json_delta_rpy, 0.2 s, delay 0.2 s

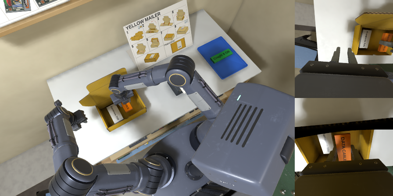R 458 116 92, 0 -1 -100, -3 -100 1, 42. L 441 355 172, 13 -14 -98, -3 -99 14, 24. Base. Camera 30 188 1078, 36 -18 -92, -52 -86 -3

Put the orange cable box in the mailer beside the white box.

{"right": {"position": {"x": 0.0, "y": 0.3, "z": -23.6}, "grip": 0.30}, "left": {"position": {"x": 0.0, "y": 0.4, "z": -0.1}}}
